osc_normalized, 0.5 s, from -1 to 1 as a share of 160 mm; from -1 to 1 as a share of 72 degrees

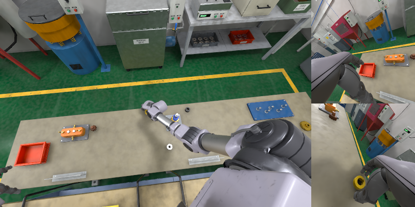R 501 -266 28, 0 0 -100, 99 17 0, 55, tips 15 12 124, 24 82 126, 5 82 125, -11 40 66, -27 37 59. L 592 425 359, 0 0 -100, -100 0 0, 96, tips 15 12 123, 26 -105 124, 5 -106 125, -16 -106 122, -40 -102 103. Base. Camera 201 -43 990, 29 -30 -91, -72 -69 0

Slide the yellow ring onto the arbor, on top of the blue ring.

[0.011, 0.003, -0.066, 0.000, 0.000, 0.000, 0.63, 0.000, 0.095, 0.000, -0.011, -0.105, 0.000, 0.000, -0.111, 0.000, 0.000, 0.000, 0.000, 0.000, 0.000, 0.000, 0.000, 0.000, 0.000, 0.000, 0.000, 0.000, -1.00, 0.000, 0.000, 0.000, 0.000, 0.000, 0.000, 0.000, 0.000, 0.000, 0.000, 0.000, 0.000, 0.000, 0.000, 0.000, 0.000, 0.000, 0.000]
